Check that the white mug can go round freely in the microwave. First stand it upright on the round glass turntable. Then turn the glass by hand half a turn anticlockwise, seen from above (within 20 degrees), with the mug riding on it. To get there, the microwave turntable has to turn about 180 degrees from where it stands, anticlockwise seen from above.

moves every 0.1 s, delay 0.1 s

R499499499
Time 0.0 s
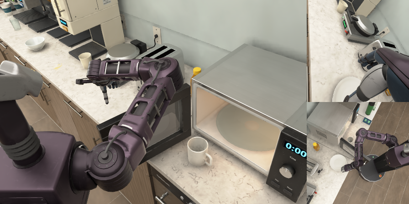C540 R439662464500600500504500600081t513490603i518589604m503590605r489590602l476588586e499609411

R499497499
R499491499e500491500
R499483499e500482500
R498475498e500477500
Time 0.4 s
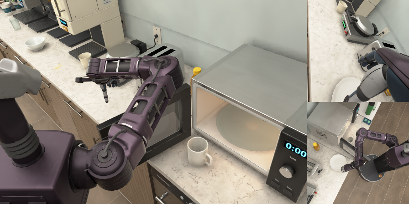C540 R439658464500600500504500600081t513490603i518589604m503590605r489590602l476588586e499605411

R498472498e500476499
R499477499e500479499
R499483499e501484500
R499481499e501482500
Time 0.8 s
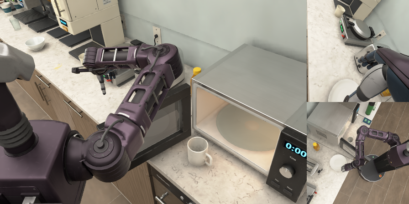C540 R439650464500600500504500600081t513490603i518589604m503590605r489590602l476588586e499598411

R499481499e500480500
R499484499e500482500
R499491499e500488501
Re500496501
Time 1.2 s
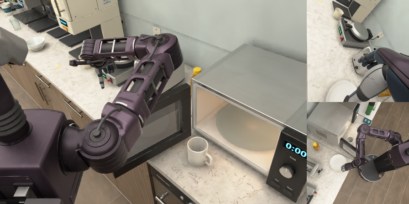C540 R439642464500600500504500600081t513490603i518589604m503590605r489590602l476588586e499590411

hold
hold
hold
R498498498
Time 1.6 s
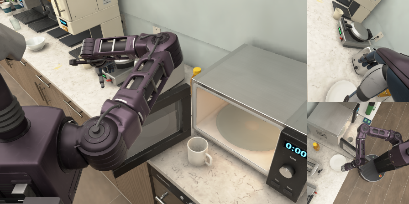C540 R439642464500600500504500600081t513490603i518589604m503590605r489590602l476588586e499589411

Rt500498500i500502499m500501500
Rt500493497i500509496m500505498r500503499l500501499
Rt500486492i500515491m500513492r500509495l499505497
Rt499483488i500521486m500517488r500513492l499510492
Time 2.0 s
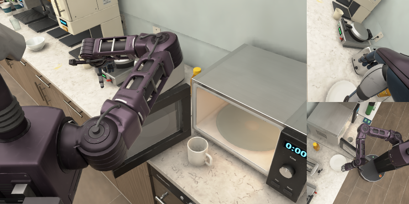C540 R439642464500600500504500600081t512486602i518593603m503592604r489591602l476588586e499589411

Rt500485488i500514489m500513490r500517487l498516486
Ri500510491m500510492r500513490
Ri500505494
Ri500501498l499504495
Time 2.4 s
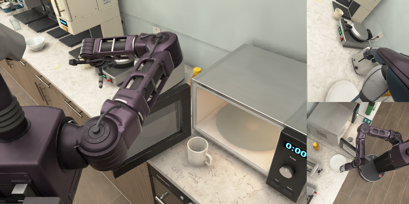C540 R439642464500600500504500600081t512469589i518610590m503610592r489610589l475603573e499589411

Rt500501501i500496503m500498502r500498502l501499501
R503497500502499503500t500505504i500493505m500495504r500495504l502496505e507498496
R509494502505498507500i500494505m500495504r500495504
R515492503507497511500t500504504i500495504m500495504r500495504
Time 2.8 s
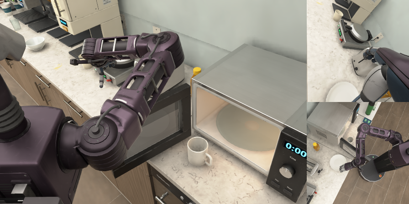C540 R439642464497600502503498600081t512471591i518606593m503607594r489607591l476601575e500589411

R518492505509496514500m500496503
R520492505510495516500t500502502
R520491505510495516500t500502501
R520492504510496516500t500502501i500497501m500498501
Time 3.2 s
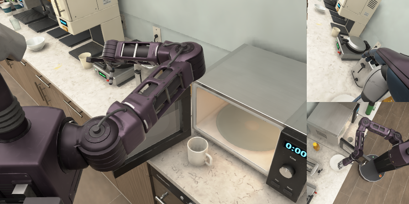C540 R448638467473595517498482598081t513475595i518602596m503602597r489603594l476599576e517595399

R520493504510496516500t500499499i500499500m501500500
R521492503510496516500t500501501i500498501m500499501
R522492502510497516500i500502499m500501499
R523492501511497516500m500501500
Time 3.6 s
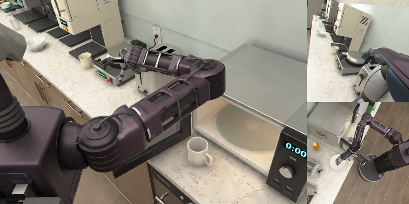C540 R457634469452583529498467594081t513476595i518601597m503602598r489603594l476599576e528602388

R523492501511498517500
R523492499510498517500
R524491497510498516500
R525490494510499517500
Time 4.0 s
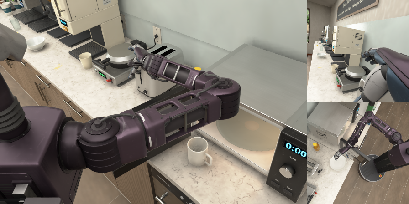C540 R467630469433564539505452587081t513477596i518602596m504603598r489603594l476599576e534609377

R526489490510500517500
R528490486509501517500
R529490483508501516500
R530492480507503516500e505521467
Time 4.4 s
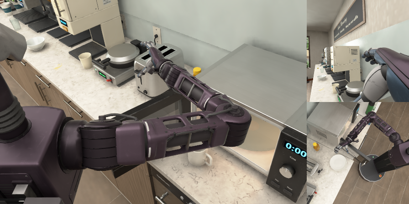C540 R479625463421540547518442580081t513477596i518602596m504603598r489603594l476599576e537622364

R529494476506504515500
R530496473505505515500e507503463
R525499473502504512500e508489469
R520502476500503510500e509474477
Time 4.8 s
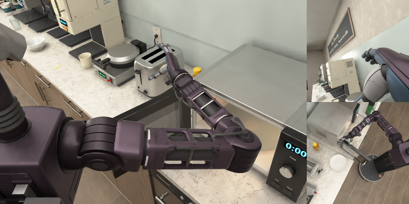C540 R490622453418522553532441574081t513477596i518602596m504603598r489603594l476599576e538624352

R516504478500503508500e510450489
R516506477499503508500
R521513473497504508500
R526519469496505508500
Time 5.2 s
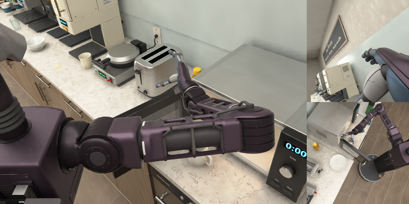C540 R498624442419513557542446573081t513477596i518602596m504603598r489603594l476599576e542602348

R530525466495505508500
R530531466494505508500
R528538469492504507500
R525542473492504506500
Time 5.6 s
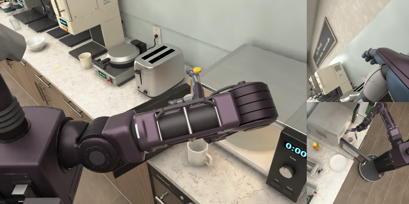C540 R511637427422507562554458573081t513477596i518602596m504603598r489603594l476599576e540590350

R524546477491504505500
R524547480491503505500
R523547483491503504500
R523548484490503504500
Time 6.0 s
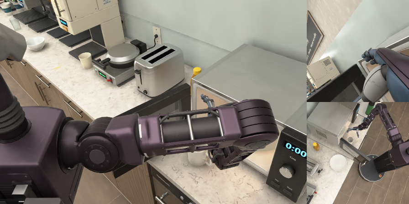C540 R520655418424509565560470574081t513477596i518602596m504603598r489603594l476599576e542599348

R523547486490503503500
R523547486490503503500
R523547486489503503500
R522546486489503503500
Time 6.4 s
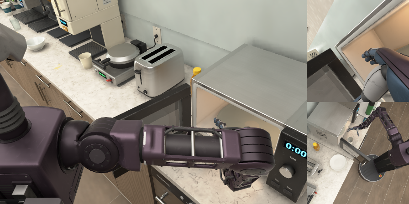C540 R531675411426513566564484575081t513477596i518602596m504603598r489603594l476599576e541613342

R520541488490503502500
R517535490492503501500
R513527493494502501500
R509520495495502501500
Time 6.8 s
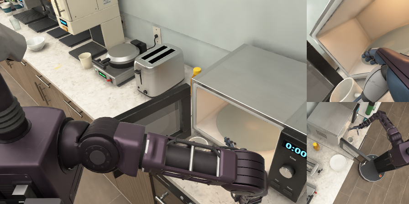C540 R540693406428519566567497574081t513477596i518602596m504603598r489603594l476599576e537629338

R505510497
R501503499
hold
hold
hold
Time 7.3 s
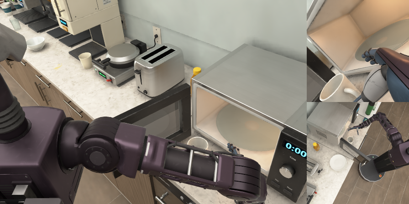C540 R541696405428520567568499573081t513477596i518602596m504603598r489603594l476599576e536631337

hold
R498499501
hold
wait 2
R492504506t500505503i500495503m500494503r500495504l500496504
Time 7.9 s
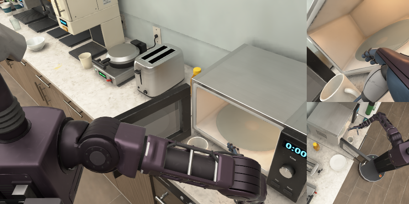C540 R541696405428520567568499573081t513477596i518602596m504603598r489603594l476599576e536631337

R484510513
R478515517i500495503m500494503r500494504l500496504
R476516519i500496502m500496502r500496502l500496503
R478513518i500497503m500498502r500497501
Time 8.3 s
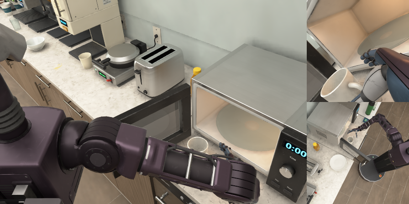C540 R534702412428520567568499573081t513482599i518597599m504596601r489597599l476595581e534637339

R480509517t500501501i500498502
R483506514t500501501i500501500m500501500
R486503511t500510504i500494502m500496501
R489502508t500502501i500499500m500499500
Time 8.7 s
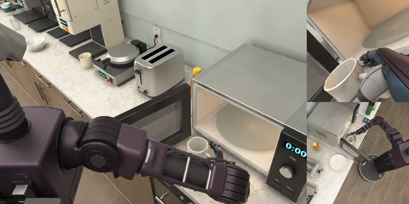C540 R527705418428520567568499573081t512484601i517595601m504595602r490596599l476593582e531642341

R492501506
R495500504i500502499
Rt500498499m500501500
hold
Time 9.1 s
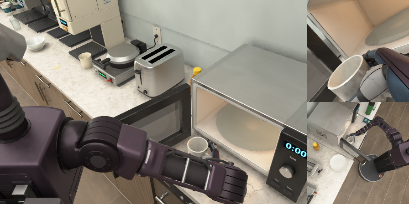C540 R525705420428520567568499573081t513485601i517594601m504594602r490595599l476593582e531642341

hold
hold
hold
R499500499
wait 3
Rt500505503i500496503m500495503r500496503l500495504
hold
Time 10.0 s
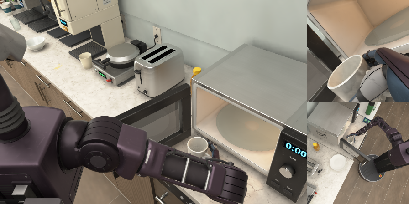C540 R525705420428520567568499573081t512485601i517594602m504594603r490595599l476592583e531642341

Rt500505503i500495503m500495503r500495503
Rt500506502i500494502m500494501r500493501l501496503
Ri500495502m500494500r500493500
Ri500495501r500495500
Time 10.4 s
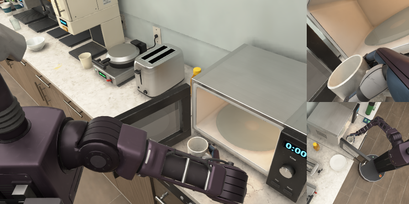C540 R525705420428520567568499573081t513492604i517586605m504587606r490587602l477586587e531642341

R498500500i500502500m500496500r500495500
Rt500503500m500495500r500495500
Rt500506500r500495500
Rm500495500r500495500l500503498
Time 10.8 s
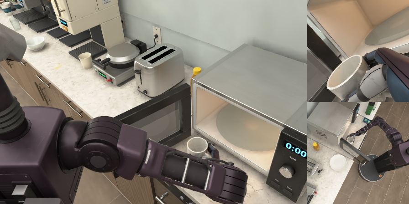C540 R525706420428520567568499573077t513496604i517587605m504582605r490581602l477585587e531643341

Rm500501500r500495500
Rt500510502i500492502m500497500r500498500l500503498
Rt501522502i500487503m500494500r500497500l500502499
Rt501530500i500483503m500491500r500495501
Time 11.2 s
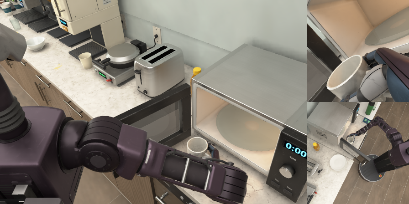C540 R525706420428520567568499573072t513498605i517583606m504582605r490580602l477589585e531643341

R499494500
R499485500r500494501l500499501
R499475500m500491500r500495500l500498501
R499469500
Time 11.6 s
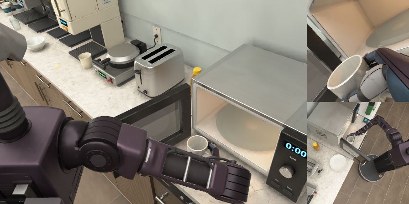C540 R525700420429521567568500573071t512499605i517583606m504582605r489580602l477588585e534637340

R498468499
R498470499r501494501l500501499
R498478500
R499489501
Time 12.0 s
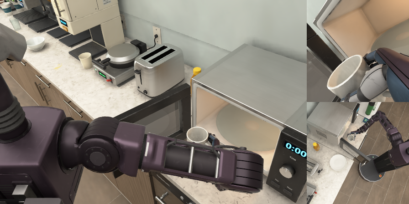C540 R525689419429521567568499573071t512499605i517583606m503582605r489580602l477588585e538627339

R499497500
Rr500495500l500501499
hold
R505499503500502500500
R517498508500507500500
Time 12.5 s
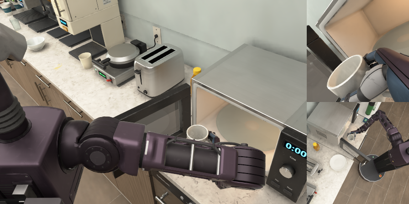C540 R525688420429520567568500573071t512499605i517583606m503582605r489580602l477589584e539625340

R529498513500513500500
R537498517500516500500
R542498520500518500500
R543497522500519500500
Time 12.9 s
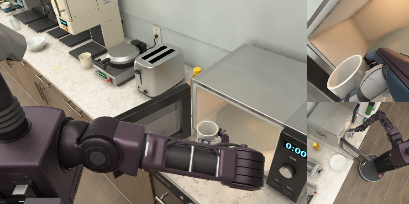C540 R539688425442520579581500559071t512499605i517583606m503582605r489580602l477589584e538627340

R542498523500520500500e494517503
R540498523500520499500e492521504
R540499524499520500500
R540499524499520500500
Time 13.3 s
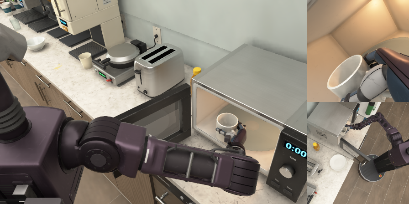C540 R559687435466520592594500534071t512499605i517583606m503582605r489580602l477589584e535635343

R540500525500520500500
R538500525500520499500
R535499523500519500500
R530499519500516500500
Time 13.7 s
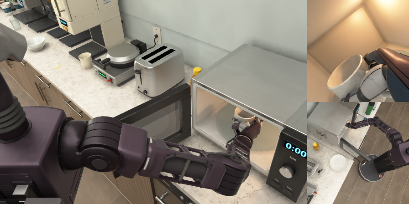C540 R577688445493520598600500507071t512499605i517583606m503582605r489580602l477589584e529645353

R523500515500512500500
R515503510499509500500
R508505506499506500500
R502506502
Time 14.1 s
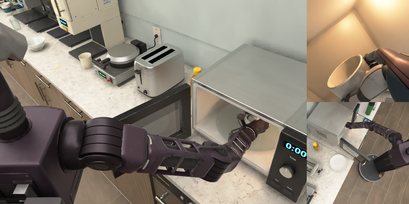C540 R587689450509520598600500491071t512499605i517583606m503582605r489580602l477589584e523648366

R499506500
R499505499
hold
R498499499
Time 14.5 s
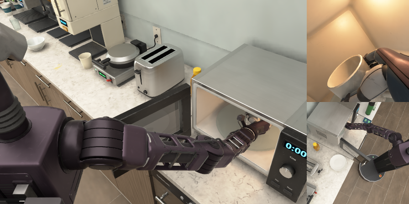C540 R588692451510521597599500490071t512499605i517583606m503582605r489580602l477589584e521649371

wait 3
Rt501520500i500490501m500493500
Rt500507501i500497501m500498500r500499500
Rt500499500i500501500m500501500r500501500l500501499
Rt500497500i500503499m500504500r500504500l500503498
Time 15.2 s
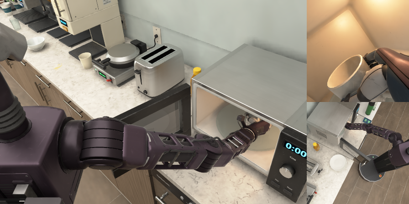C540 R588692451510521597599500490072t512498605i517583606m503582605r489580602l477589584e521649371

R498499499t501496500i500504499m500505500r500505500l500505496
R498499499t501486495i500515492m500517494r500519494l498514488
Rt502480490i500515492m500516493l499511491
Rt499484491i501511493l500505496
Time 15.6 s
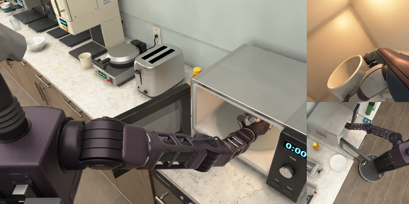C540 R588692451510520597599500490081t512491604i517590604m503589605r489588601l476595579e520649371

Rt498493496i501507495r500505497l501497503
Rt498499499i501505496l501496504
R498499497t500501501i500504497
R497499488t502501500i500504497
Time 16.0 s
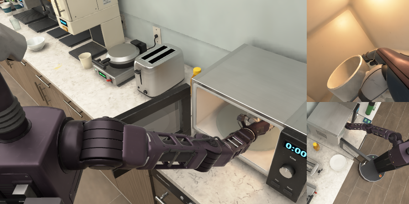C540 R588692451510521597599500490081t511477597i518599600m503601598r489601595l476599577e521649371

R497498478
R497496470i500503497
R496496467i500503497
R493497467i500503497
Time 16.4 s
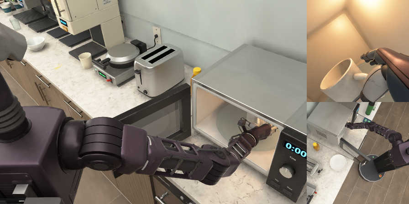C540 R587692441510521597599500489081t513478597i517599599m503601598r489601595l476598577e526648354

R490497469
R485497472
R484497477
R488498486
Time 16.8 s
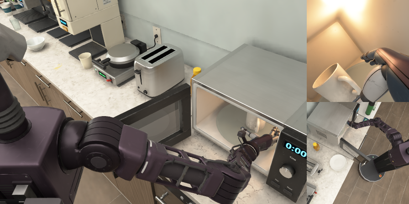C540 R582692428510521597599500489081t513478597i517599599m503601598r489601595l476598577e531643341

hold
hold
hold
Rt500498500i503508495m500500503r500494505l497496504
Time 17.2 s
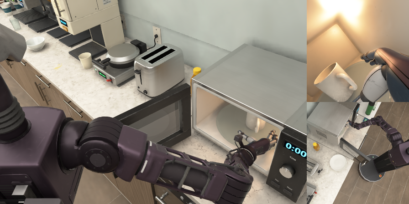C540 R580691426510521597599500489081t513478597i517599599m503601598r489601595l476598577e531642340

Rt500503503m500507499r500483506l499494506
Rt500512506i503508495m501511496r500481506l498492506
Rt499520506i501505496m501512494r500481504l498485509
Rt499528506m500510496r500481501l497484508
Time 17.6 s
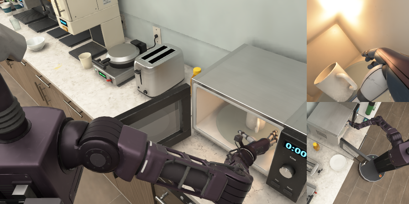C540 R580691426510521597599500490081t513481600i520607595m503607598r489587601l475593583e531642340

Rt499534504m500507497r500481500l499484507
Rt500537501m500506498l502484504
Rt501529499m500506497l504485503
Rt502519498m500506497l503489501
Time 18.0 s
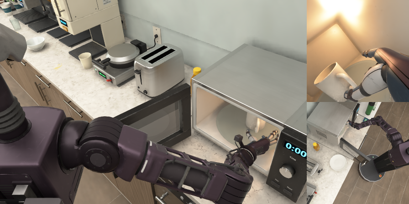C540 R580691426510521597599500490078t512523606i520607595m504619593r489564602l473570592e531642340

Rt502512497m500506496l503492500
Rt502509497m500506496l502495499
Rt501506497m500505496
R498499500l500498499
